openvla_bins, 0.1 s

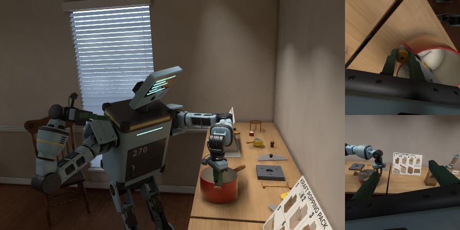R -311 11 1196, 97 9 -24, -24 -8 -97, 110. L 224 327 1355, 6 96 27, -39 -22 89, 27. Base. Camera 838, -5 -96 -27

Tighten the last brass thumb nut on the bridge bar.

128 128 128 128 128 128 255 128 128 128 130 167 139 38 128 128 128
